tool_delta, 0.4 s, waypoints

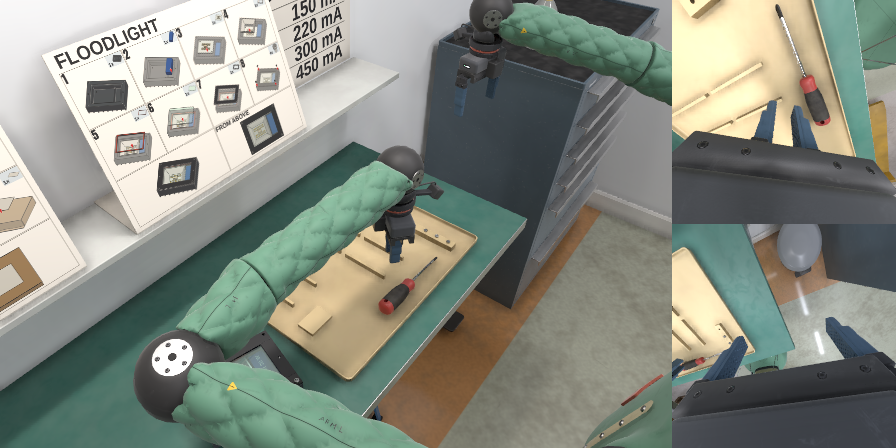R 315 628 1099, 0 100 0, 75 0 67, 110. L 103 776 756, 0 100 -1, 17 0 -98, 22. Camera 863, -1 68 74, 100 2 0

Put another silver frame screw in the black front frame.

R500500500500500500500 L578421507501500423500
